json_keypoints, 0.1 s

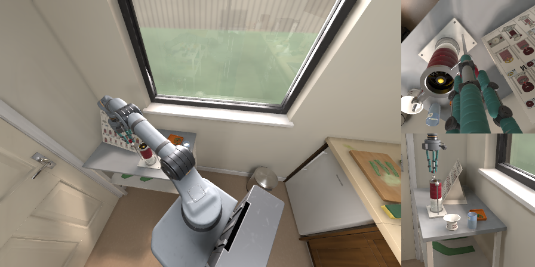R 718 -70 272, 0 1 -100, 88 48 0, 28. Base. Camera -13 106 988, 40 -53 -75, -80 -60 0
{"arm": {"points": [718.7, -71.5, 391.8, 697.7, -81.9, 271.7, 739.3, -59.0, 271.9]}, "base": [0.0, 0.0, 0.000]}

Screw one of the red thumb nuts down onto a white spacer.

{"arm": {"points": [718.2, -70.6, 388.8, 702.6, -81.1, 268.8, 733.2, -58.2, 268.8]}}
